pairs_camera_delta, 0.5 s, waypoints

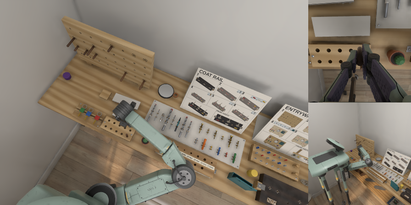R -137 112 1006, -2 31 95, 91 40 -11, 10. Base. Camera 1100, 7 -40 -92

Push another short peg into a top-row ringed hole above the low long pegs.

position x=+2 y=-128 z=-32 rotation rx=+31.6 ry=+14.1 rz=-3.7 grip=-10 | base forward=+0 left=+0 turn_left=+0.0
